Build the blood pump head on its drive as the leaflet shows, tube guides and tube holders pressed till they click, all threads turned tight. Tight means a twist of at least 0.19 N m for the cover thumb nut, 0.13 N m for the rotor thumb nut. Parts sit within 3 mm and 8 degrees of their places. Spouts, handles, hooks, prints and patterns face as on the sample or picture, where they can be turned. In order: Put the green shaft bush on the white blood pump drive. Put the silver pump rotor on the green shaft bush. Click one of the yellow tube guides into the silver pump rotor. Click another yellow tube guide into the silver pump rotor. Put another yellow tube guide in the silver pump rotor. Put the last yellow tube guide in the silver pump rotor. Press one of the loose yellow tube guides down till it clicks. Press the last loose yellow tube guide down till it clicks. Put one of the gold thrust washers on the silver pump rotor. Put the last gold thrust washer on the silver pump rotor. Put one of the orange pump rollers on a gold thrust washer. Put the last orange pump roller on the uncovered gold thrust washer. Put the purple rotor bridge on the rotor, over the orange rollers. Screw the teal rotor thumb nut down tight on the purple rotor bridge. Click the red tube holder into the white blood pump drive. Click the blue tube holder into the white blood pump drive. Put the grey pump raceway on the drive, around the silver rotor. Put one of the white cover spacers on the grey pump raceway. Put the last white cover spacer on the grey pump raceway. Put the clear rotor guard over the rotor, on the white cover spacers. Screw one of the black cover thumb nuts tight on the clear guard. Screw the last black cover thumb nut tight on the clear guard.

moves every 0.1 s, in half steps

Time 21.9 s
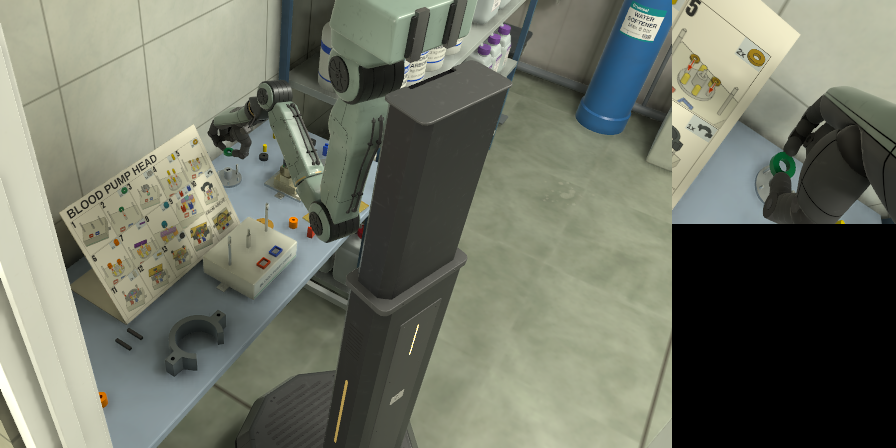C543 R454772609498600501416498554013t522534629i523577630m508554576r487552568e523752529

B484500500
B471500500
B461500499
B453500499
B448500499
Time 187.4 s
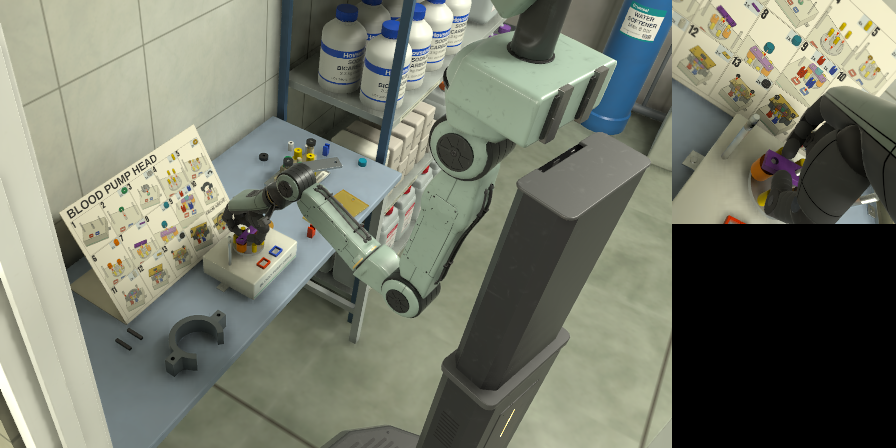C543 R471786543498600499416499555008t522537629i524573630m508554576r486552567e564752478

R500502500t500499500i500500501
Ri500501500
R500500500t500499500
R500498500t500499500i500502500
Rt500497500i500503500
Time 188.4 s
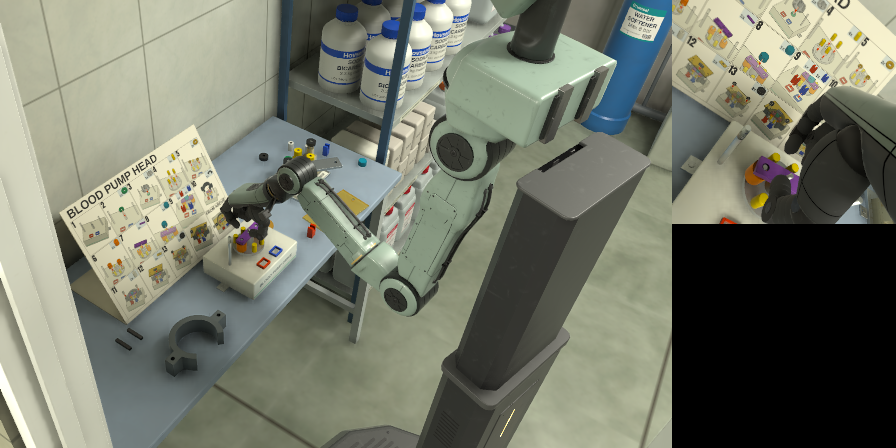C543 R471780542498600499416499555017t522531629i523581630m508554583r487550573e562752479

R499476502m500499506r500499506
Rr500499504
hold
hold
Rt500499501i500501502m500500501
Rt501493510i499510512m499501514
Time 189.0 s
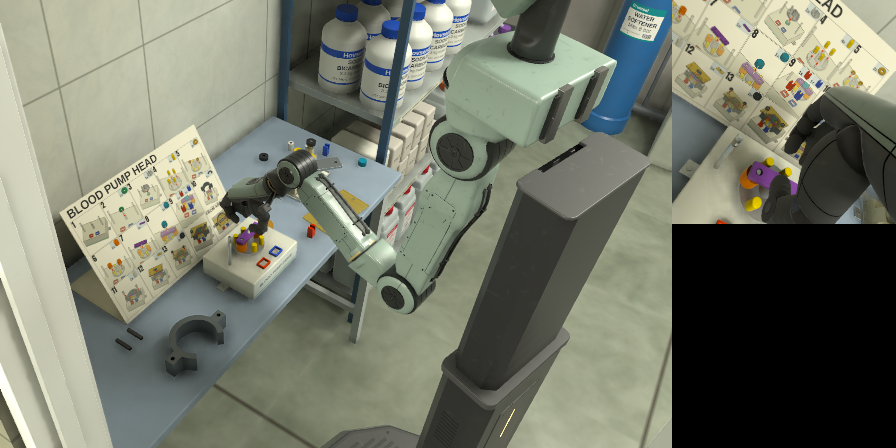C543 R471777543499600499416499555018t522531629i523582632m508552590r487549580e561751480

Rt501477519i501527519m498512537
Rt501465518i503537515m499546555
Rt498467508i507530505m501569543
Rt497480500i507514499m502550520
Rt497490498i505504499m502529502
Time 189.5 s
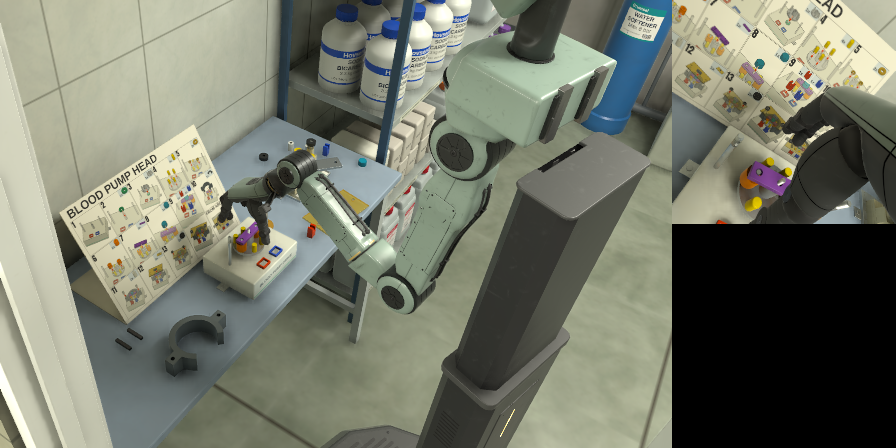C543 R471777543499600499416499555110t521490648i529621650m508616650r487549580e561751480

Rm501512499
hold
Rm500503500
R503490503t500503501i500496500m500494500
R506470508500502500500t500507501i500492500m500490500
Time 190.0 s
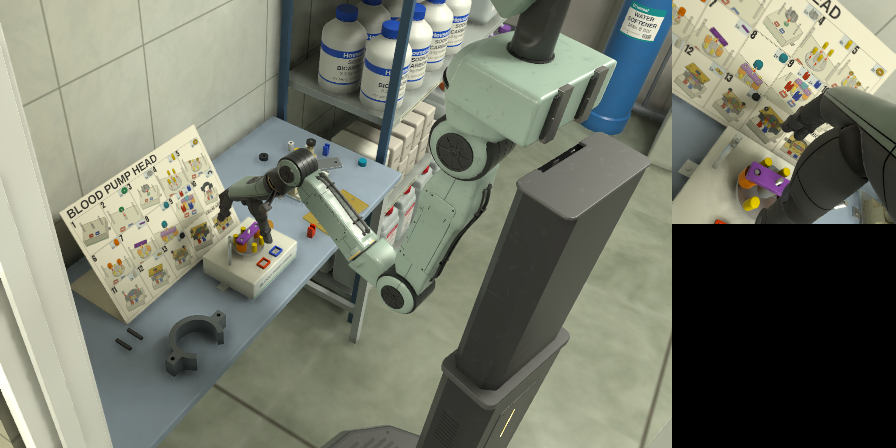C543 R471776543499600499416499555115t520487648i531623650m508624650r487549580e561751480

R515456523500504500500t500510501i500490500m500488500
R528452541500508500500t500510500i500492499m500489500
R543456561500514500500t500510500i500493499m500490500
R552466575500520500500t500510500i500491500m500490500
R556476583500522500500t500511500i500490500m500489500
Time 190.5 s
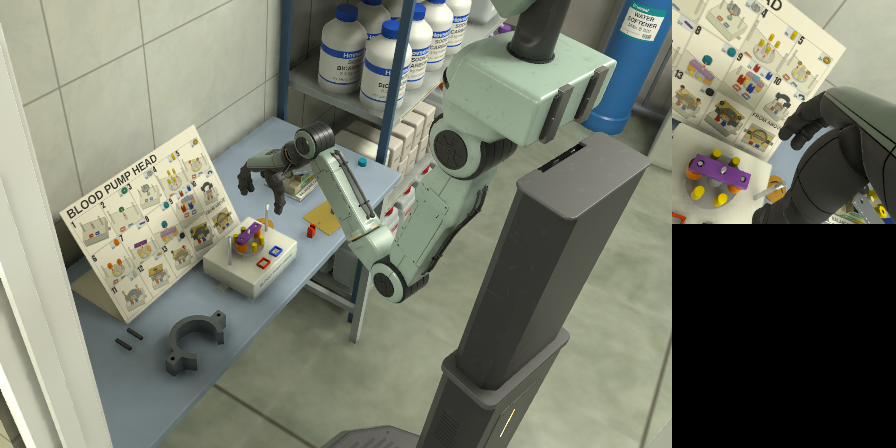C543 R482763558497600499424499565081t520505649i531606650m508604650r487549580e558750486

R559486586500522497500t500511500i500490500m500489500
R560492587501522498500t500511500i500489500m500489500
R559496586501524498500t500510500i500489500m500489500
R560500587501524498500t500510500i500489500m500489500
R559504588501522498500t500509500i500494500m500495500
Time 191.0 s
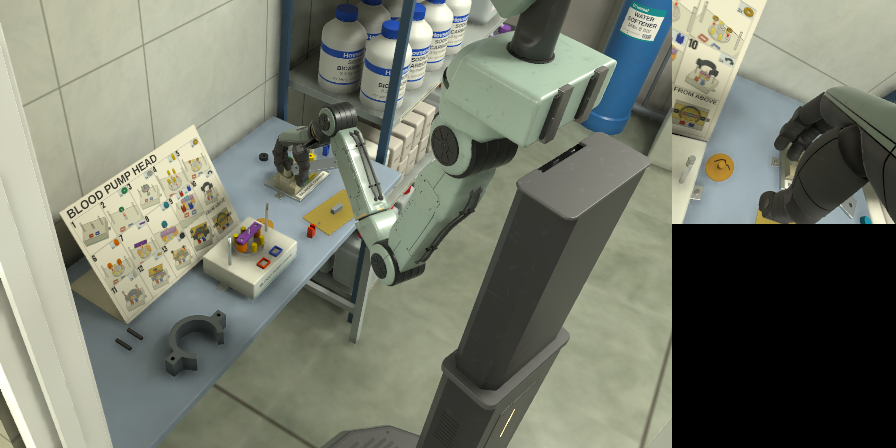C543 R499762583498600499440500580047t520521649i530589650m508587650r487549580e557749496

R558508587501522498500t500508500i500495500m500496500
R559510586501524498500t500503500i500496500
R559512586501524498500t500503500
R559514586503522497500t500503500m500498500
R559518586503522497500t500501500m500499500
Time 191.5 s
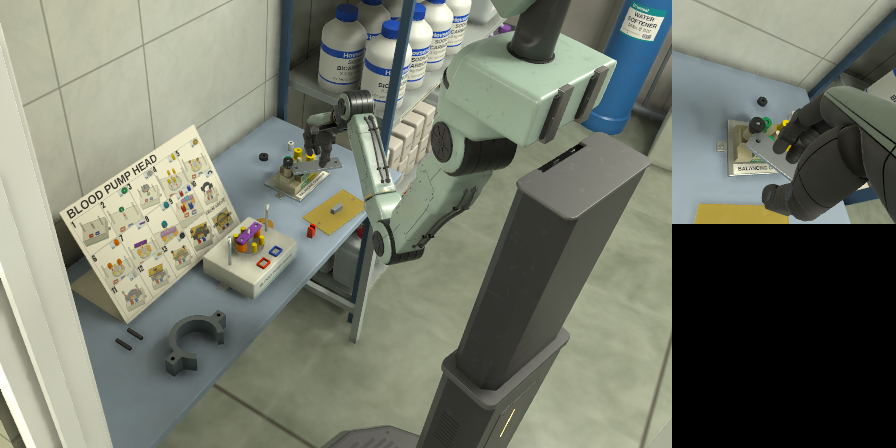C543 R515765607499600499459501591037t520528649i530584650m508583650r487549580e558745507

R559520586503522500500t500501500
R557524584503522500500m500501500
R557526584501524498500
R556528583501524498500
R553532583503522500500
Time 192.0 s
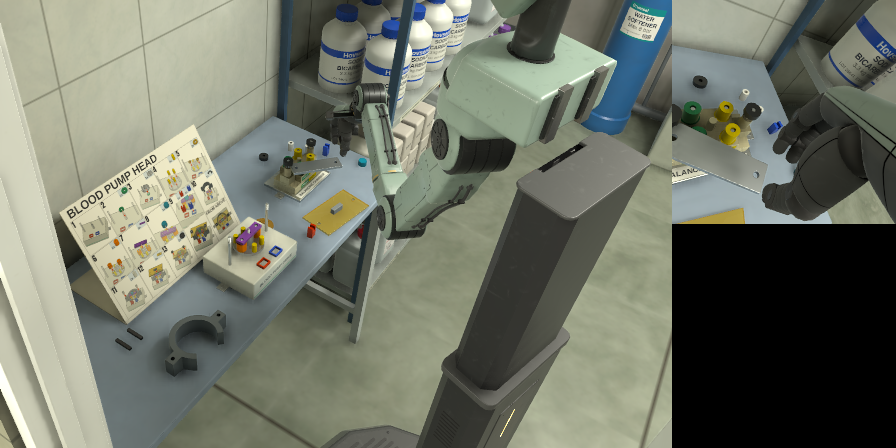C543 R532773631499600499480501598037t520528649i530584650m508584650r487549580e560739520

R554536582504522498500
R554538582504524498500
R551542576501522498500
R546546570501520498500
R538550560504518498500
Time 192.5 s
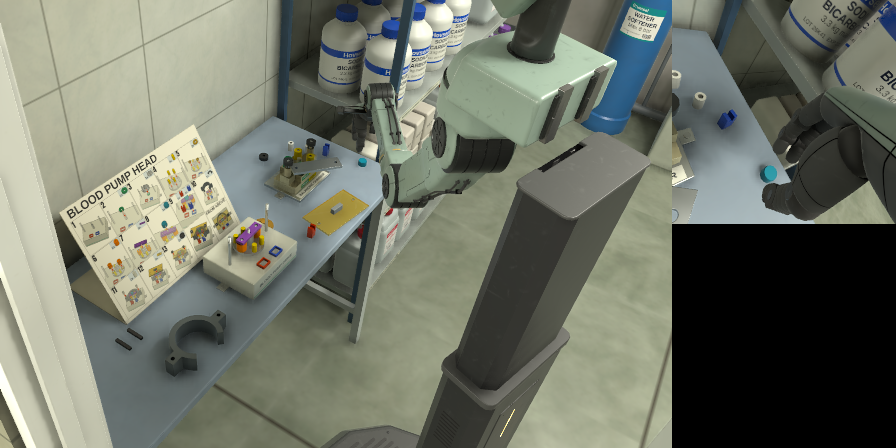C543 R546784652500600499501501600037t520529649i530584650m508584650r487549580e562730536

R530550546504514498500
R523550535503510500500
R517550527503506500500
R509552518
R502544507501502498500
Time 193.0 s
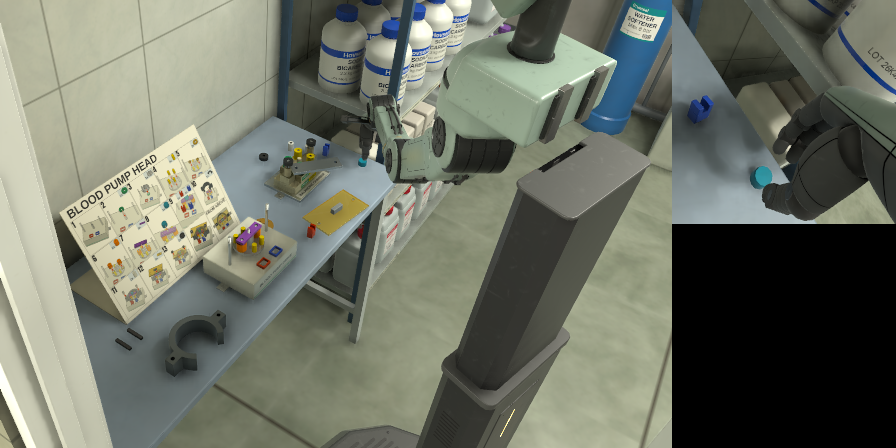C543 R552798660500600499508501600037t520529649i530584650m508584650r487549580e563720546

R499522502
R496506499
hold
hold
R499510502
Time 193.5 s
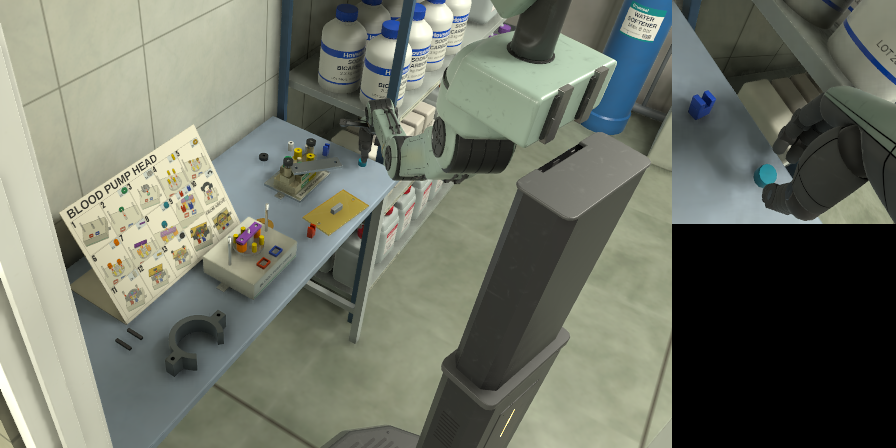C543 R552800660500600500508500600037t520529649i530584650m508584650r487549580e563719547

R497520500
R497526500
R498528499
R500520500
R500514500
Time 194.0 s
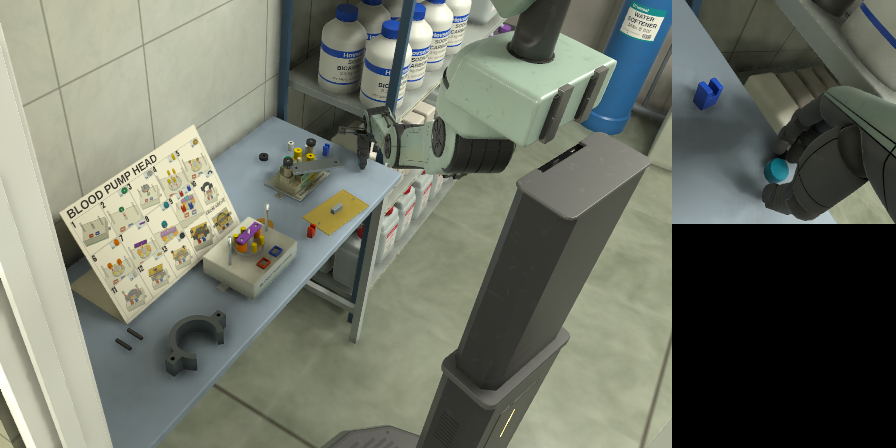C543 R551807660500600500508500600037t520529649i530584650m508584650r487549580e562714551

R500508500
hold
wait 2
Rt500502500i500498500m500498500
Rt500505500i500495500m500495500
Rt500505500
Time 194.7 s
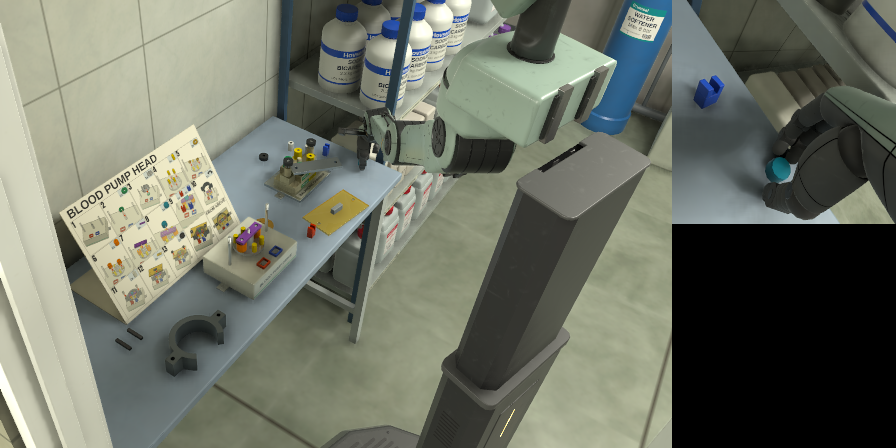C543 R551807660500600500508500600033t520531649i530582650m508582650r487549580e562712553

Rt500505500i500495500m500495500
Rt500505500i500495500m500495500
Rt500504500i500495500m500495500
Rt500499500i500498500m500495500
Rt500505498m500499499
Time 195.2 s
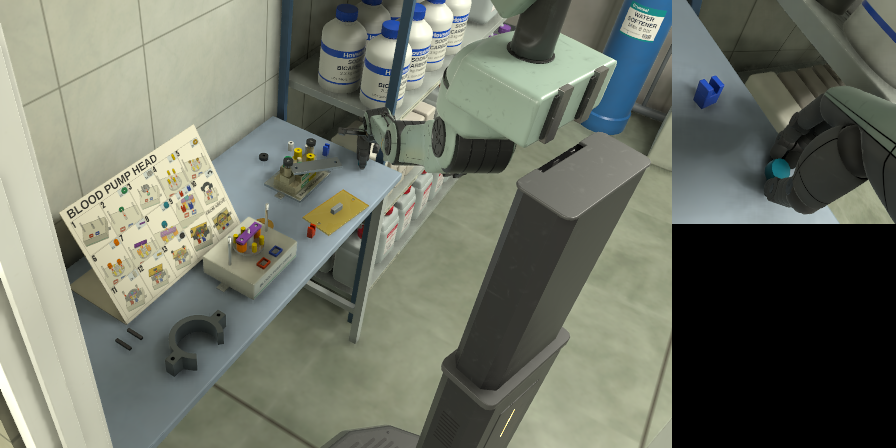C543 R551807660500600500508500600023t520535649i531576650m508576650r487549580e562712553

Rt501511497i500497499m500498498r500500497
Rt501513497i499496498m500497498
R500498500i499495498r500500496
R500482500i499494498m500495498r500500497
R500466500500498500500r500500497
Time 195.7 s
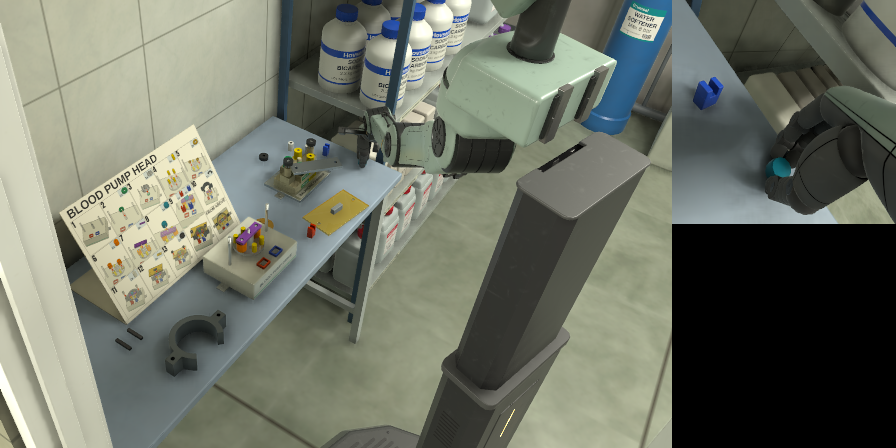C543 R551806660500600500508500600021t520537648i531576650m508577650r487549575e562715551

R497458495500496500500t500511497m499494498r500500497
R492454488500494500500r500501497
R488452483500492500500i499493498r500501497
R485450477500490500500t501511497r500501497
R477448465499482502500
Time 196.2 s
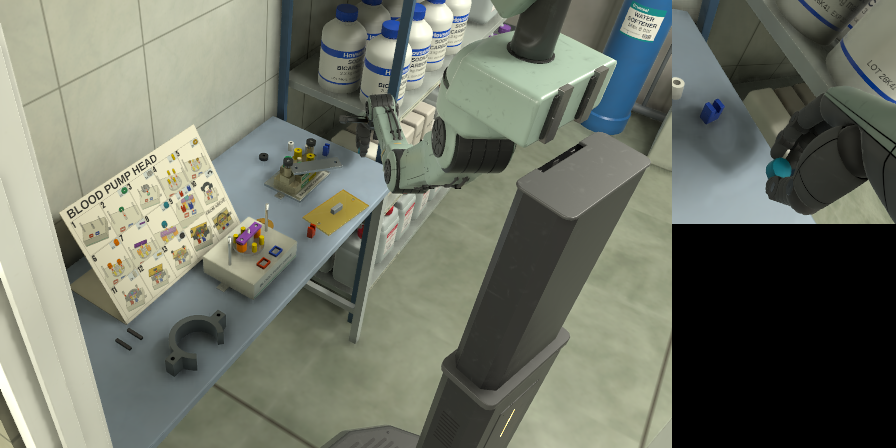C543 R549793656500600501502499600020t519537648i531576650m508576649r487550570e563725541

R471446457499476502500r500501497
R464444446500472500500
R454444436500468500500
R448448428497466500500
R448454425497466500500
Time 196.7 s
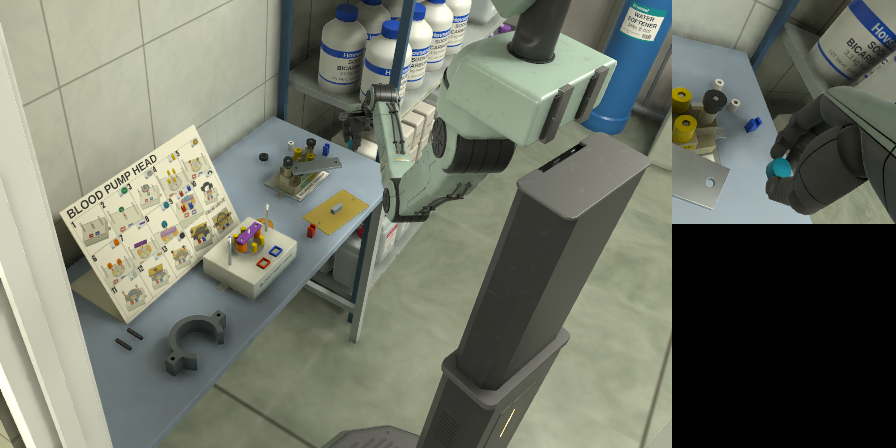C543 R538777640500600501474499597020t519537648i531576649m508576649r487551568e563735528

R446458424499466502500
R445462423499466502500
R444466420497466500500
R443470419497466500500
R442474420497466500500
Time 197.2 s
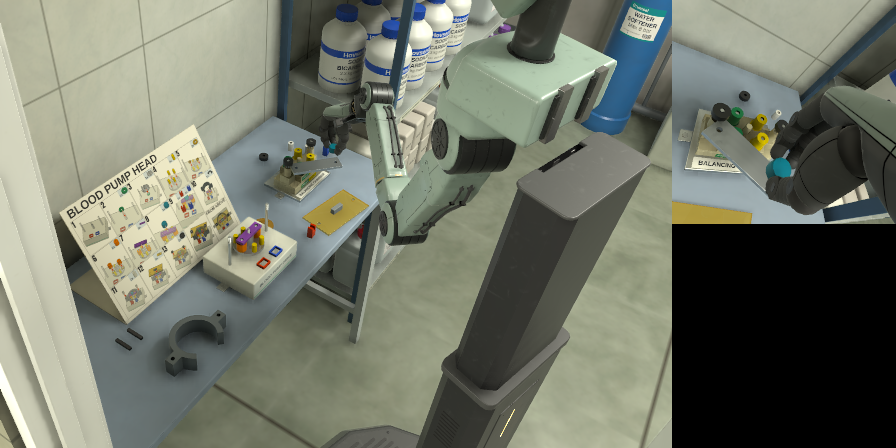C543 R523767618500600502445498583020t519537648i531576649m508576649r487551567e561742517

R443476419497466500500
R443478419499466502500
R441482417499464502500
R441484417497464500500
R440486416497466500500
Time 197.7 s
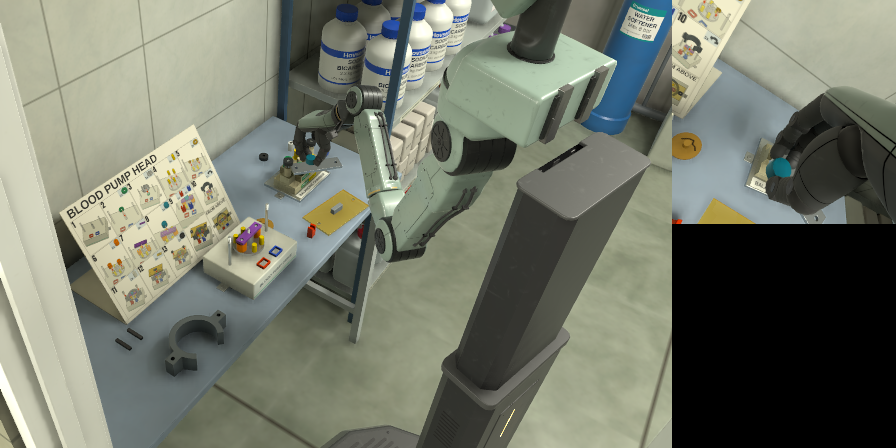C543 R508761595500600502421498561020t519537648i531576649m508576649r487551567e559745508

R440488416496466502500
R440492416496466502500
R440496416499466502500
R440500416499466502500
R440506416497466500500
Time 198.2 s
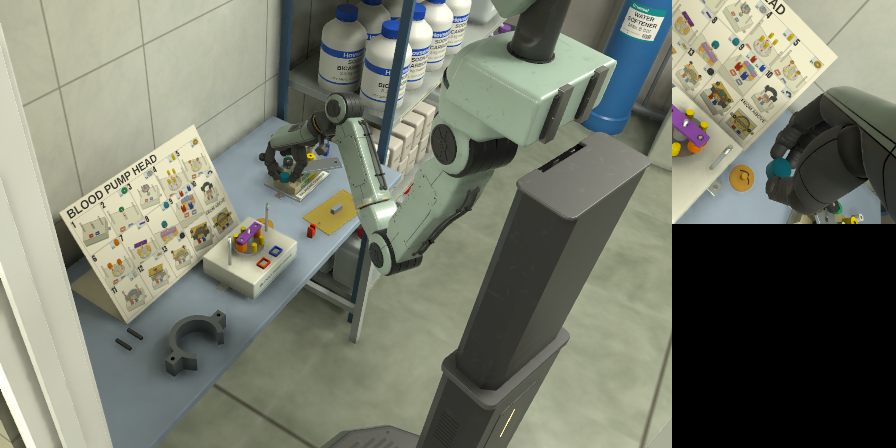C543 R491759571499600502405498532020t519537648i531576649m508576649r487551567e556747501

R440510416497466500500
R443518419499468502500
R445528423499468502500
R453538435499474502500
R466548451499484502500
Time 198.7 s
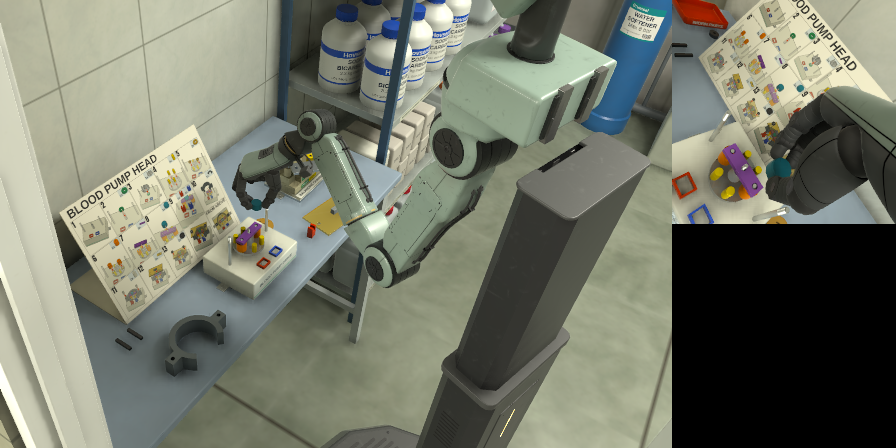C543 R476765550499600501400499503020t519537648i531576649m508576649r487551567e554749494

R479550469499492502500
R490546487
R497532495
R500512500t502512497r500501500
hold
